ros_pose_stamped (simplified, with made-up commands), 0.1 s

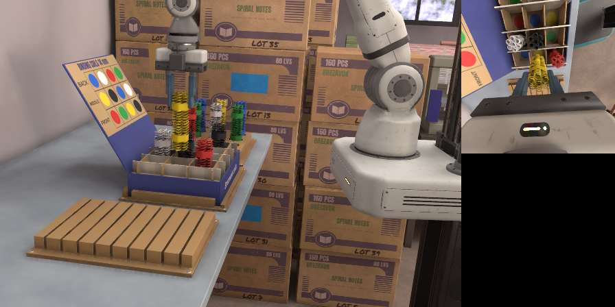R 555 15 229, 0 0 -100, -98 19 0, 38. Base. Camera 458 1178 447, -2 -96 -28, -100 1 4
pose: {position: {x: 0.5551, y: 0.0147, z: 0.2287}, orientation: {x: -0.638, y: 0.770, z: 0.002, w: 0.002}}
gripper: {position: 0.0379}
base: {forward: 0.0000, left: 0.0000, turn_left: 0.000}

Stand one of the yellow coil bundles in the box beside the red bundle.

pose: {position: {x: 0.5555, y: 0.0162, z: 0.2072}, orientation: {x: -0.639, y: 0.769, z: 0.002, w: 0.002}}
gripper: {position: 0.0350}
base: {forward: -0.0002, left: 0.0000, turn_left: 0.000}
